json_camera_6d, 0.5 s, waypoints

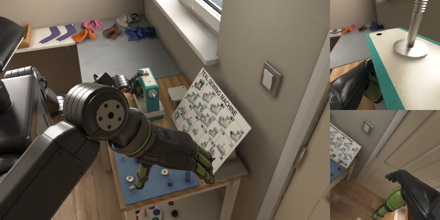R 11 119 509, 1 76 64, 96 -20 22, 96, tips 15 -12 123, 21 106 124, 4 106 125, -13 107 122, -28 104 102. L -110 -81 1457, 53 57 63, 23 62 -75, 0, tips 18 -40 106, 20 -50 107, 6 -45 63, -10 -43 56, -22 -42 51. Base. Camera 930, -1 -77 -64
{"right": {"position": [0.011, 0.119, 0.509], "rotation": [-0.294, -0.613, 0.733, 0.956, -0.198, 0.218], "gripper": 0.096, "thumb": [0.015, -0.012, 0.123], "index": [0.021, 0.106, 0.124], "middle": [0.004, 0.106, 0.125], "ring": [-0.013, 0.107, 0.122], "little": [-0.028, 0.104, 0.102]}, "left": {"position": [-0.110, -0.081, 1.457], "rotation": [0.820, -0.537, -0.199, 0.227, 0.624, -0.747], "gripper": 0.000, "thumb": [0.018, -0.040, 0.106], "index": [0.020, -0.050, 0.107], "middle": [0.006, -0.045, 0.063], "ring": [-0.010, -0.043, 0.056], "little": [-0.022, -0.042, 0.051]}, "base": [0.000, 0.000, 0.000]}

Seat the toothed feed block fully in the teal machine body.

{"right": {"position": [0.012, 0.119, 0.509], "rotation": [-0.294, -0.613, 0.733, 0.956, -0.198, 0.218], "gripper": 0.096, "thumb": [0.015, -0.012, 0.123], "index": [0.021, 0.106, 0.124], "middle": [0.004, 0.106, 0.125], "ring": [-0.013, 0.107, 0.122], "little": [-0.028, 0.104, 0.102]}, "left": {"position": [-0.114, -0.080, 1.457], "rotation": [0.820, -0.537, -0.199, 0.227, 0.625, -0.747], "gripper": 0.000, "thumb": [0.019, -0.051, 0.100], "index": [0.022, -0.041, 0.101], "middle": [0.006, -0.044, 0.063], "ring": [-0.011, -0.043, 0.056], "little": [-0.021, -0.041, 0.051]}, "base": [0.000, 0.000, 0.000]}
